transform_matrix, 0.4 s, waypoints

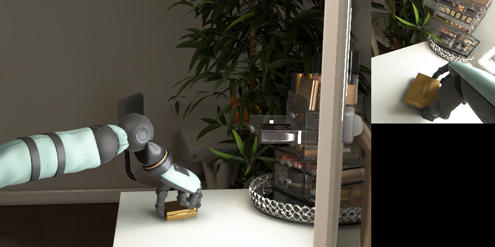R 396 273 764, -6 23 -97, 98 20 -1, 44, tips 15 6 124, 24 86 126, 5 45 63, -12 43 56, -28 41 51. Camera 318 -770 1144, 9 98 -17, 100 -9 0
matrix: -0.191 0.980 -0.060 0.396 0.952 0.200 0.231 0.273 0.238 -0.013 -0.971 0.764; gripper: 0.044; thumb: 0.015 0.006 0.124; index: 0.024 0.086 0.126; middle: 0.005 0.045 0.063; ring: -0.012 0.043 0.056; little: -0.028 0.041 0.051

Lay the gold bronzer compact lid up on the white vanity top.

matrix: -0.193 0.979 -0.057 0.396 0.953 0.201 0.228 0.273 0.235 -0.010 -0.972 0.764; gripper: 0.046; thumb: 0.015 0.005 0.124; index: 0.024 0.087 0.126; middle: 0.005 0.044 0.063
